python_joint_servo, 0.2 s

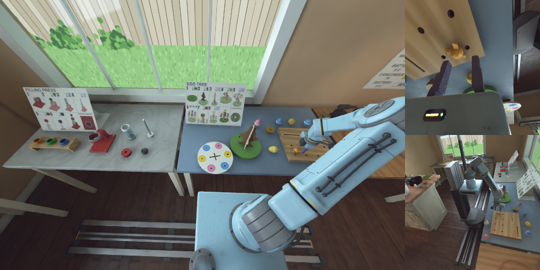R joints 57 52 21 98 -50 45 -104, 438 -383 97, -8 -7 -99, -98 18 6, 41. Torso joints 577. Base. Head 2 53. Camera 14 187 777, 61 2 -80, 4 -100 0
arm.servo_j([0.999, 0.903, 0.369, 1.715, -0.868, 0.784, -1.811])
arm.gripper.move(0.041)
torso.move(0.577)
base.move(0.000, 0.000, 0.000)
head.move(0.035, 0.920)

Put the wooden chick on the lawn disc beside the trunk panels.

arm.servo_j([1.136, 0.960, 0.510, 1.636, -0.837, 0.912, -2.184])
head.move(0.034, 0.920)
